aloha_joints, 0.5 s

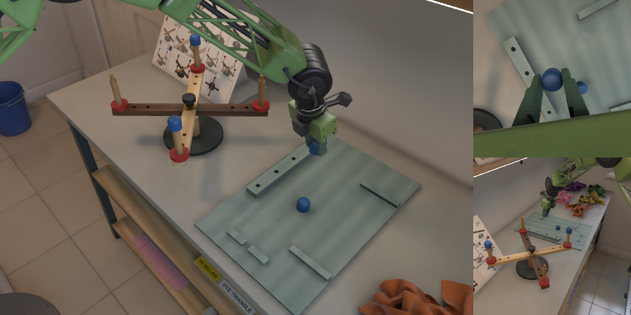R joints 14 49 80 9 37 -28, 1029 -226 122, 26 3 -97, 12 -99 0, 31. Torso joints 666. Base. Camera 561 -791 773, 30 66 -69, 90 -43 -2
[0.253, 0.857, 1.404, 0.161, 0.642, -0.494, 0.30, 0.666, 0.000, 0.000, 0.000]

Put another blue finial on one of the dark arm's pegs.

[0.152, 0.762, 1.462, 0.162, 0.672, -0.484, 0.24, 0.666, 0.000, 0.000, 0.000]
